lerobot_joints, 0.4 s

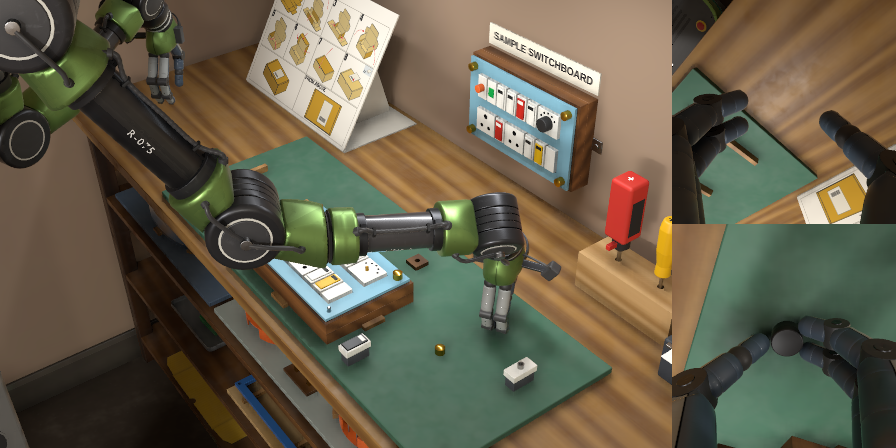R joints 25 27 59 36 -66 113, 632 -409 32, 0 0 -100, -84 -54 0, 23, tips 0 -20 145, 12 20 147, -12 19 147. L joints 20 -2 119 -15 -80 -159, 461 385 166, 0 0 -100, 73 69 0, 56, tips 0 37 146, 12 -36 146, -12 -36 147. Torso joints 739. Base. Camera -131 -1194 1006, 42 69 -59, 83 -55 -6
{"right_j1.pos": 24.7, "right_j2.pos": 26.6, "right_j3.pos": 58.7, "right_j4.pos": 36.4, "right_j5.pos": -65.8, "right_j6.pos": 112.6, "right_grip.pos": 18, "right_thumb_x.pos": 0.0, "right_thumb_y.pos": -20.3, "right_thumb_z.pos": 145.3, "right_index_x.pos": 11.5, "right_index_y.pos": 19.6, "right_index_z.pos": 146.5, "right_middle_x.pos": -11.5, "right_middle_y.pos": 19.4, "right_middle_z.pos": 146.6, "left_j1.pos": 19.5, "left_j2.pos": -1.7, "left_j3.pos": 119.3, "left_j4.pos": -15.2, "left_j5.pos": -80.5, "left_j6.pos": -158.7, "left_grip.pos": 44, "left_thumb_x.pos": 0.0, "left_thumb_y.pos": 37.2, "left_thumb_z.pos": 145.7, "left_index_x.pos": 11.5, "left_index_y.pos": -35.7, "left_index_z.pos": 146.3, "left_middle_x.pos": -11.5, "left_middle_y.pos": -35.9, "left_middle_z.pos": 146.5, "t1.pos": 739.2, "forward.pos": 0.0, "left.pos": 0.0, "turn_left.pos": 0.0}

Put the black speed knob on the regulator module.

{"right_j1.pos": 24.7, "right_j2.pos": 26.3, "right_j3.pos": 60.6, "right_j4.pos": 36.0, "right_j5.pos": -67.1, "right_j6.pos": 113.6, "right_grip.pos": 1, "right_thumb_x.pos": 0.0, "right_thumb_y.pos": -3.8, "right_thumb_z.pos": 139.2, "right_index_x.pos": 11.5, "right_index_y.pos": 7.2, "right_index_z.pos": 142.4, "right_middle_x.pos": -11.5, "right_middle_y.pos": 6.6, "right_middle_z.pos": 142.6, "left_j1.pos": 19.5, "left_j2.pos": -1.7, "left_j3.pos": 119.3, "left_j4.pos": -15.2, "left_j5.pos": -80.5, "left_j6.pos": -158.7, "left_grip.pos": 45, "left_thumb_x.pos": 0.0, "left_thumb_y.pos": 36.9, "left_thumb_z.pos": 145.8, "left_index_x.pos": 11.5, "left_index_y.pos": -36.1, "left_index_z.pos": 146.4, "left_middle_x.pos": -11.5, "left_middle_y.pos": -36.2, "left_middle_z.pos": 146.6, "t1.pos": 739.2, "forward.pos": 0.0, "left.pos": 0.1, "turn_left.pos": 0.0}
